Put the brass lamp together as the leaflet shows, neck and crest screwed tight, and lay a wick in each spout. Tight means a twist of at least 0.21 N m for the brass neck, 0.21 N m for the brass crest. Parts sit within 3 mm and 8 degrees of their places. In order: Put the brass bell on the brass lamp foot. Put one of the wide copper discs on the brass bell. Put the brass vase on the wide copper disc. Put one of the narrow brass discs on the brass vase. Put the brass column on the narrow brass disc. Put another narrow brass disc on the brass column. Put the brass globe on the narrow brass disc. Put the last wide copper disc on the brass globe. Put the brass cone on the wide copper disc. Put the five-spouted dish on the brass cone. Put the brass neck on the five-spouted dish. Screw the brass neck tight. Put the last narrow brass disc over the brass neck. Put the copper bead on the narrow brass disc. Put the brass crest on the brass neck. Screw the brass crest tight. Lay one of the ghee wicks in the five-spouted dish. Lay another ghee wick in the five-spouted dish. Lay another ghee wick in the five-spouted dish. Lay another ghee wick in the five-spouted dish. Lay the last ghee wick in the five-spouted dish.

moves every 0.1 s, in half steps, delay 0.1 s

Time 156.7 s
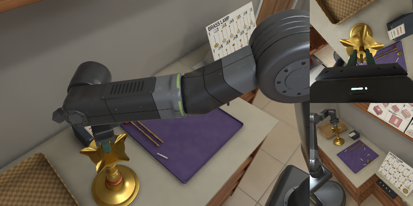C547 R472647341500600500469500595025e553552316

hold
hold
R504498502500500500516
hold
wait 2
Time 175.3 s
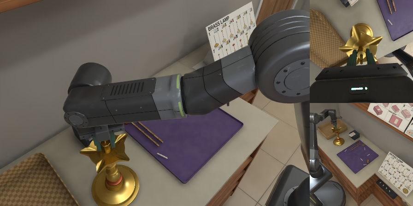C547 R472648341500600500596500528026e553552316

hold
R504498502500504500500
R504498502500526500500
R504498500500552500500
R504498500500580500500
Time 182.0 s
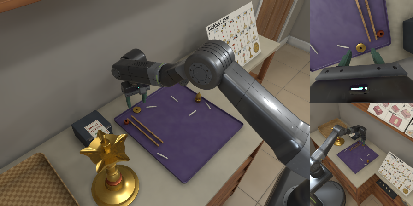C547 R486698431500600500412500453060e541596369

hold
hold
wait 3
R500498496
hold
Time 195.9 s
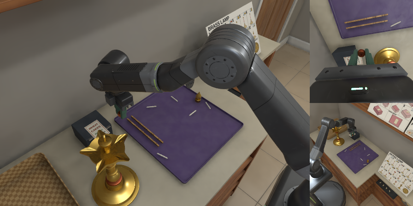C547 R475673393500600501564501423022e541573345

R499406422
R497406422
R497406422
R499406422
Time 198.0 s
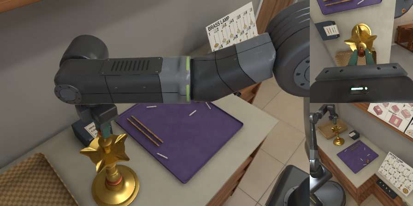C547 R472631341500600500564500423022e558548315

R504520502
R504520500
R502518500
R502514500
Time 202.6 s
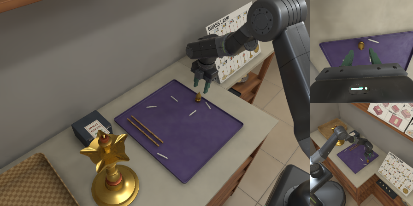C547 R559692449500600500567500426048e578570383

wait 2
R496498496
hold
R498498496
hold
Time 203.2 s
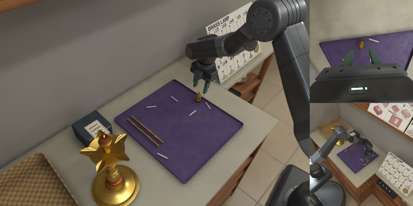C547 R558692449500600500567500426048e578570383

hold
R500510498
R500526498
R500544498
R502554496
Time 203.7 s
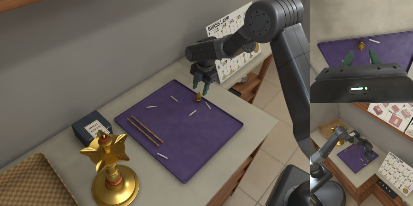C547 R558695449500600500567500426048e577572384

R502558496
R500556496
R500542498
R500526498
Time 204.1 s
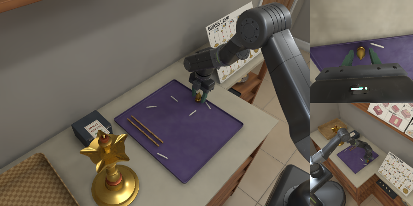C547 R558708449500600500567500426048e575579388

R500510498
R500502498
hold
hold
R500498498500500500460
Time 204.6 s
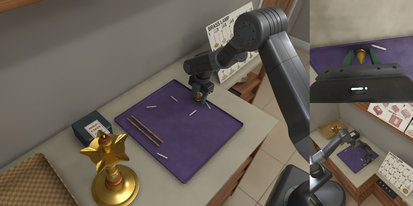C547 R559710449500600500567500426048e574582390

R500498498500500500460
R500498498500500500460
R500498498500500500465
hold
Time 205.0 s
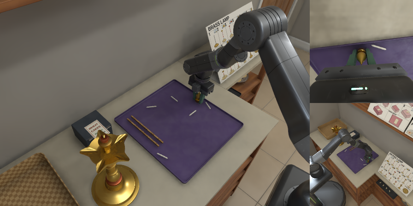C547 R558710449500600500567500426027e574582390

hold
R500496498
R500484498
R500468496500498500500
R493444486500494500500
R483426473500486500500
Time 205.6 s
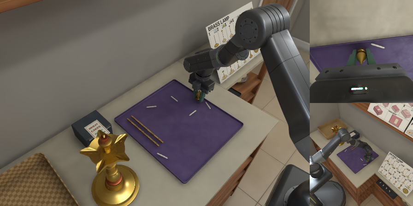C547 R558706449500600500568500426027e575580389

R468418455500476500500
R457424436500466500500
R445430423500458500500
R442434417500454500500
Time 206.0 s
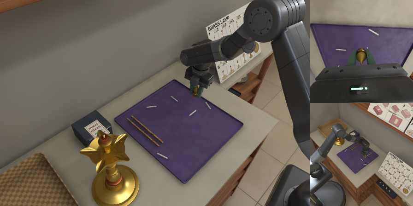C547 R551690438500600500581500441027e574568378

R438434413500452500500
R438436411500452500500
R438436413500452500500
R440436413498452500500
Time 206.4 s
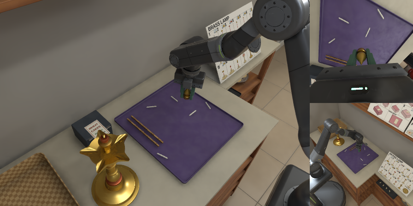C547 R538677420500600501596500473027e572556363

R440436413498452500500
R440436413500452500500
R438436413500452500500
R438436413498452500500
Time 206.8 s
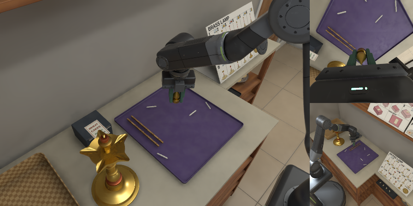C547 R524664402500600501600500509027e571548348

R440436413498452500500
R440436413500452502500
R440436413500452502500
R440436413498452500500
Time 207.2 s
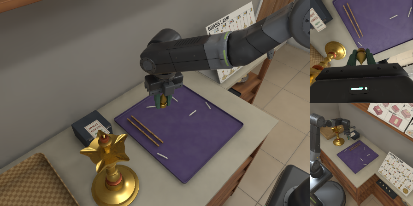C547 R511650384500600501590500543027e572543335

R438438415498452500500
R438438415500452500500
R440436413500452500500
R440436413498452500500
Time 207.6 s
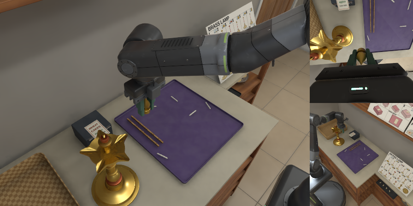C547 R498637365500600501569499572027e572541325

R436440417498454500500
R429448421500458502500
R425460429500468502500
R428474443498480500500
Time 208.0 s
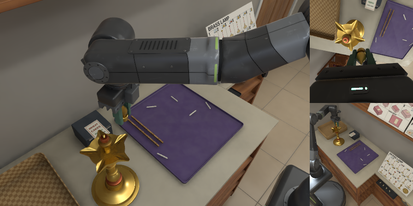C547 R483625348500600501542499591027e568542318

R446488464498490500500
R465496482
R486496493
R498496498
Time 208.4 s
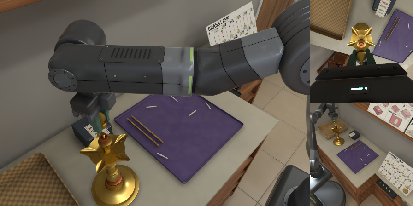C547 R472624341500600500536500593027e560547315

hold
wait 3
R504498502
R506498504
hold
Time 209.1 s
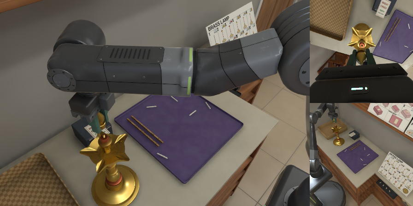C547 R472624341500600500536500593027e559547315

hold
hold
R504508500
R504522500
R502534502
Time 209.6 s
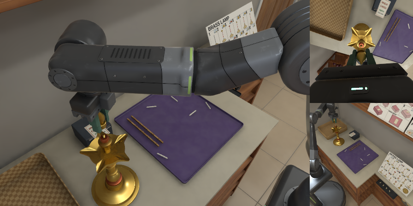C547 R472624341500600500536500593027e559547315

R502538502
R504532500
R504522500
R504514500
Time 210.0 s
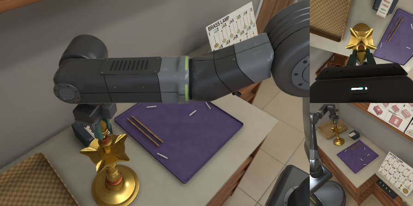C547 R472632341500600500536500593027e558548315

R502510500
R504506500
R504500502
hold
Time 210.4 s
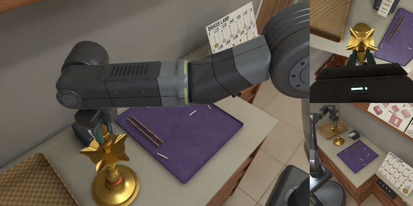C547 R472635341500600500536500593027e557549315

hold
R504500502502524500500
R504500502502552500500
R504500502500582500500
R504500502500602500500
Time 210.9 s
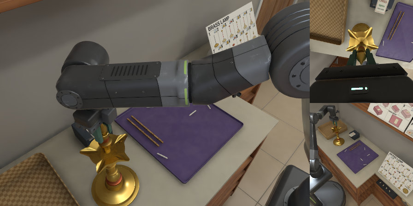C547 R472635341500600500547500588027e557549315

R504500502502610500500
R504500502500612500500
R504500502500612500500
R504500502500612500500
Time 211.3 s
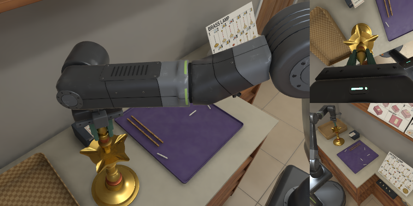C547 R472635341500600500597500525027e557549315

R504500502500612500500
R504500502500612500500
R504500500500612500500
R504500500500612500500
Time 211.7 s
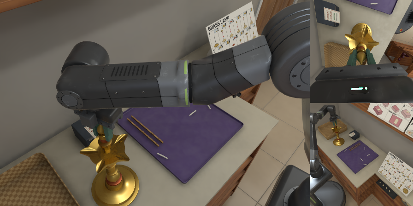C547 R472635341500600500585500447027e557549315

R504500500500612500500
R504500502500612500500
R504500502500612500500
R504500502500612500500
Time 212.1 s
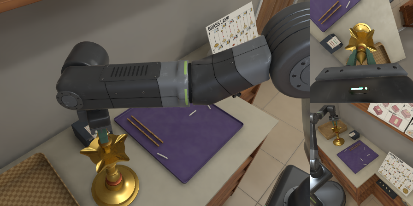C547 R472635341500600500518500402027e557549315

R504500500500610500500
R504500500500610500500
R504500500500612500500
R504500500500612500500
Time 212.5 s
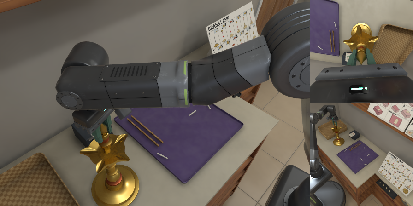C547 R472635341500600500441500419027e557549315

R504500500500610500500
R504500502500610500500
R504502502500612500500
R504502502500612500500
